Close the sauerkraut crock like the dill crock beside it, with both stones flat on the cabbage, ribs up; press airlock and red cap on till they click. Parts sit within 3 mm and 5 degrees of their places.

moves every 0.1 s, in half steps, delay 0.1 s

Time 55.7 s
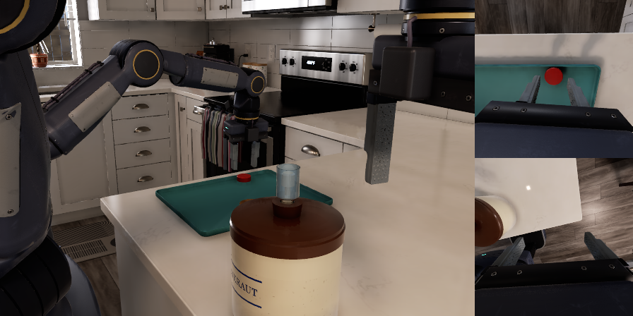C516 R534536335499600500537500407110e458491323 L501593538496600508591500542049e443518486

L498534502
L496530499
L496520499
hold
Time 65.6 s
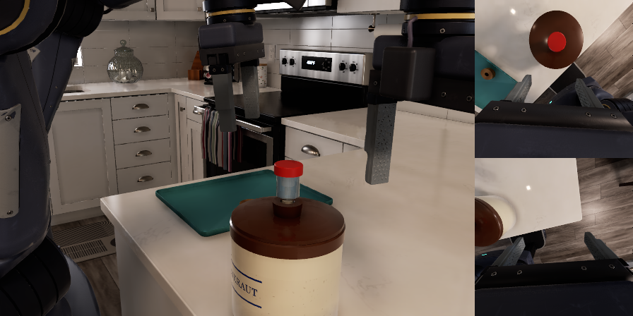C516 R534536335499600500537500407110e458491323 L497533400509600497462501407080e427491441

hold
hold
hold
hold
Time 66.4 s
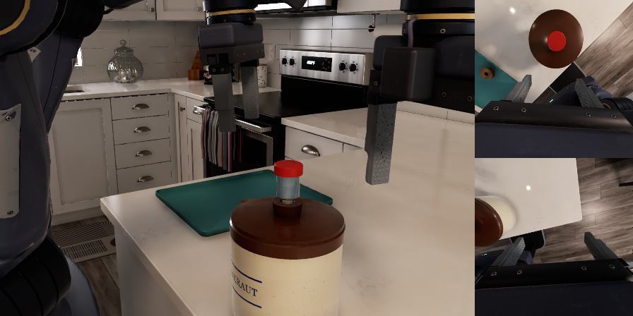C516 R534536335499600500537500407110e458491323 L497533400509600497462501407080e427491441

done
